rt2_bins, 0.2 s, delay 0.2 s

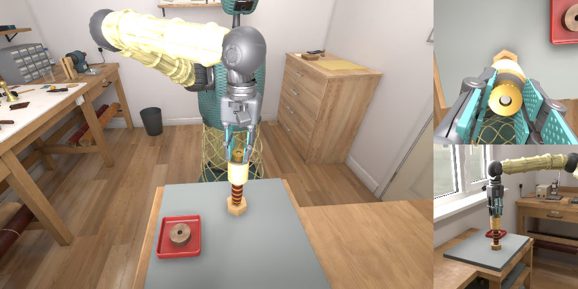R 787 -143 243, 2 0 -100, -42 -91 -1, 31. Camera 1195 -246 549, -82 9 -56, 13 99 -2

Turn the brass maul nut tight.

0 128 128 128 128 129 46 255
